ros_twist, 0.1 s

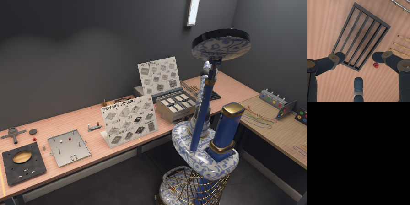R 441 -478 168, -1 0 -100, 99 -13 -1, 56, tips 0 -36 147, 31 18 147, -31 18 146. Base. Camera -816 1087 1202, 66 -49 -57, -55 -83 8

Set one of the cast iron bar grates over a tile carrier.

twist: {linear: {x: 0.007, y: -0.010, z: -0.182}, angular: {x: 0.00, y: 0.00, z: 0.00}}
gripper: {position: 0.047}
thumb: {thumb_x: 0.000, thumb_y: -0.036, thumb_z: 0.010}
index: {index_x: 0.048, index_y: 0.029, index_z: 0.010}
middle: {middle_x: -0.048, middle_y: 0.029, middle_z: 0.010}
cmd_vel: {linear: {x: 0.000, y: 0.000}, angular: {z: 0.00}}
